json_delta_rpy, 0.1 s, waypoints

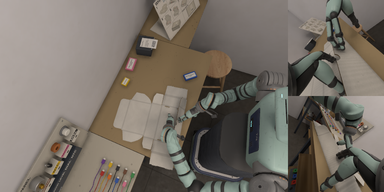R 379 -62 862, 14 10 -98, 81 56 17, 81, tips 13 -10 103, 18 89 104, 4 87 105. L 472 -10 833, 0 -3 -100, -17 98 -3, 81, tips 13 10 102, 17 -88 105, 3 -90 105. Base. Camera 480 263 1977, 16 -34 -93, -97 -25 -8

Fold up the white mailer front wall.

{"right": {"position": {"x": 9.1, "y": -0.8, "z": -2.7}, "rotation": {"roll": -1.5, "pitch": 2.0, "yaw": 0.1}, "thumb": {"thumb_x": 0.0, "thumb_y": 0.0, "thumb_z": 0.3}, "index": {"index_x": 0.0, "index_y": 0.0, "index_z": 0.1}, "middle": {"middle_x": -3.0, "middle_y": 9.8, "middle_z": -1.0}}, "left": {"position": {"x": -0.6, "y": -0.1, "z": -9.7}, "rotation": {"roll": 0.5, "pitch": 0.6, "yaw": -0.3}, "grip": 0.89, "thumb": {"thumb_x": 0.2, "thumb_y": -3.8, "thumb_z": 1.3}, "index": {"index_x": 0.1, "index_y": -1.4, "index_z": -0.8}, "middle": {"middle_x": 1.0, "middle_y": -1.0, "middle_z": 2.0}}}
